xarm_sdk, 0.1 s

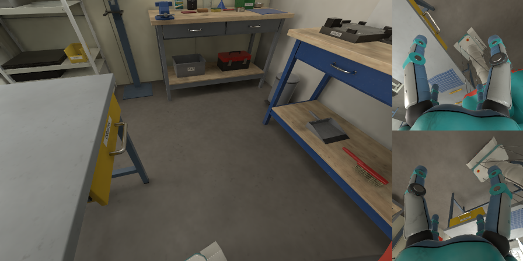R 280 -389 1176, 0 0 -100, 0 100 0, 126, tips 0 -73 123, 72 0 123, 0 72 123, -72 0 123. L 414 -60 1259, 0 0 -100, 0 -100 0, 126, tips 0 73 123, 73 0 123, 0 -73 123, -73 0 123. Base. Head -28 45. Camera 148 -39 1168, 62 -33 -71, -47 -88 0
right.set_servo_cartesian([279.8, -389.4, 1175.5, 179.9, -0.1, -180.0])
right.set_gripper_position(850)
right.move_thumb(0.0, -72.6, 123.2)
right.move_index(72.4, 0.0, 123.3)
right.move_middle(0.0, 72.4, 123.3)
right.move_ring(-72.4, 0.0, 123.3)
left.set_servo_cartesian([414.1, -59.8, 1259.0, -179.9, 0.1, 0.0])
left.set_gripper_position(850)
left.move_thumb(0.0, 72.7, 123.1)
left.move_index(72.8, 0.0, 123.1)
left.move_middle(0.0, -72.8, 123.1)
left.move_ring(-72.8, 0.0, 123.1)
base.move(0.0, 0.0, 0.0)
head.move(-28.0, 44.9)

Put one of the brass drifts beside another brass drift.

right.set_servo_cartesian([280.7, -388.8, 1175.5, 180.0, 0.0, -180.0])
left.set_servo_cartesian([415.4, -58.9, 1258.6, -180.0, 0.0, 0.0])
base.move(1.0, -1.1, 1.2)
